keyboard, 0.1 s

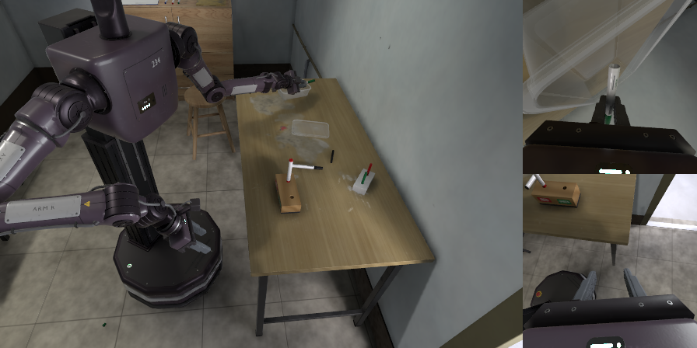R -138 756 489, 50 85 17, 32 0 -95, 50. L 249 825 1509, 71 38 59, -22 -68 70, 13. Base. Camera 1614, 2 71 71, 100 -3 0

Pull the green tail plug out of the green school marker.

R> a8 f3 s8 j1 L> a1 r1 w1 k1 q1 l1 x12
